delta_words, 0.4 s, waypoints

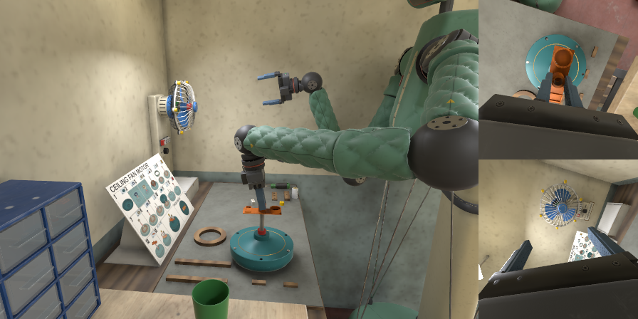R 103 56 1300, -97 17 19, 23 90 37, 110. L 71 380 834, 20 98 -1, -9 1 -100, 24. Base. Camera 1403, 0 27 96, 100 0 0

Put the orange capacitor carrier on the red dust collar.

R right 0 tipaway 0 L down 30 close 24 B500499500
